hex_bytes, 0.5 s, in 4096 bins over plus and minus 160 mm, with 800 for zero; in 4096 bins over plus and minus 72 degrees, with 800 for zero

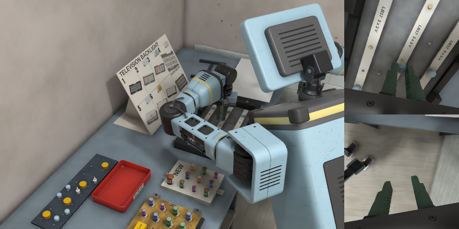R 548 882 1366, 0 100 1, 12 -1 99, 36. L 213 965 1316, 0 100 1, -97 0 24, 15. Base. Camera 1025, 0 59 81, 100 -1 0

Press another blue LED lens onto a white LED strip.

800800800800800800AC8806819972800800800FFF800800800
